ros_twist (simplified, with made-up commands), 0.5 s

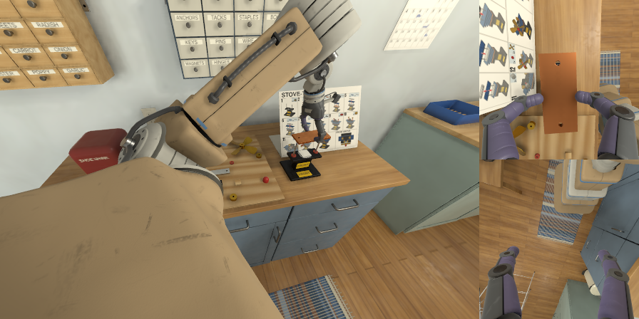R 295 -181 255, 0 0 -100, 0 100 0, 126, tips 0 -74 146, 0 74 147. L 513 423 181, 25 -6 -97, -21 -98 1, 47, tips 0 32 134, 0 -31 132. Base. Head 65 42. Camera 55 77 520, 31 67 -67, 91 -42 0

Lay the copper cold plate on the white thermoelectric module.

right_twist: {linear: {x: 0.001, y: 0.000, z: 0.000}, angular: {x: 0.00, y: 0.00, z: 0.00}}
right_gripper: {position: 0.126}
right_thumb: {thumb_x: 0.000, thumb_y: 0.000, thumb_z: 0.000}
right_index: {index_x: 0.000, index_y: 0.000, index_z: 0.000}
left_twist: {linear: {x: -0.003, y: 0.002, z: -0.019}, angular: {x: -0.06, y: 0.07, z: 0.00}}
left_gripper: {position: 0.031}
left_thumb: {thumb_x: 0.000, thumb_y: 0.000, thumb_z: 0.000}
left_index: {index_x: 0.000, index_y: 0.000, index_z: 0.000}
cmd_vel: {linear: {x: 0.000, y: 0.000}, angular: {z: 0.000}}
head: {pan: 0.00, tilt: 0.00}
